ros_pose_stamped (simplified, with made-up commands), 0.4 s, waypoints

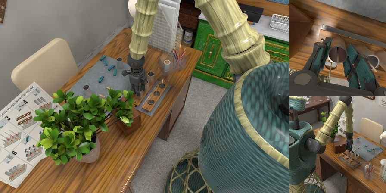R 561 -271 117, 0 -1 -100, -21 -98 1, 38. Base. Camera 296 335 942, 21 -56 -80, -95 -32 -3
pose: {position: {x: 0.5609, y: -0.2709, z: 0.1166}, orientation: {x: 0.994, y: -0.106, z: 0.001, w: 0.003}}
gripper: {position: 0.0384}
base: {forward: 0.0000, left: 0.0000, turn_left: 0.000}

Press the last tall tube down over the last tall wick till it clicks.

pose: {position: {x: 0.5612, y: -0.2711, z: 0.1052}, orientation: {x: 0.994, y: -0.106, z: -0.001, w: 0.003}}
gripper: {position: 0.0000}
base: {forward: -0.0001, left: 0.0000, turn_left: 0.000}
